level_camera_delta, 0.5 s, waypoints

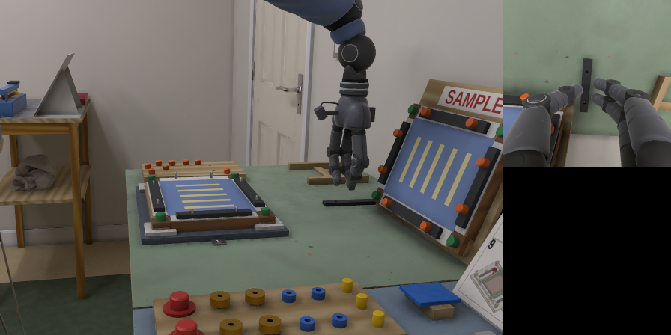R 216 279 1116, 0 100 0, -24 0 97, 15, tips 0 -19 176, 15 19 178, -15 18 178. Base. Camera 339, 1 23 97, 100 -3 0

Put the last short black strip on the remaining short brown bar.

R501535500500502500499t500500500i500500500m500500500 B500500500
